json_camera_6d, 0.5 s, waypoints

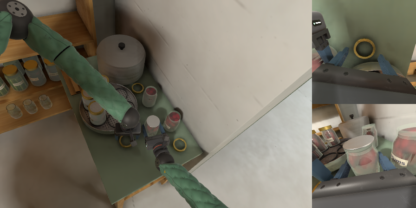R -23 113 1039, -30 -73 61, 95 -15 28, 76. L -143 164 993, -16 52 84, -98 1 -19, 88. Base. Camera 1811, 16 -53 -83
{"right": {"position": [-0.023, 0.113, 1.039], "rotation": [0.114, -0.664, -0.739, 0.947, -0.153, 0.283], "gripper": 0.076}, "left": {"position": [-0.143, 0.164, 0.993], "rotation": [0.106, 0.852, -0.513, -0.981, 0.007, -0.193], "gripper": 0.088}, "base": [0.000, 0.000, 0.000]}

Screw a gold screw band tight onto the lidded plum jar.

{"right": {"position": [-0.023, 0.114, 1.040], "rotation": [0.114, -0.665, -0.738, 0.947, -0.152, 0.283], "gripper": 0.066}, "left": {"position": [-0.148, 0.182, 1.020], "rotation": [0.107, 0.851, -0.513, -0.981, 0.008, -0.192], "gripper": 0.088}, "base": [0.000, 0.000, 0.000]}
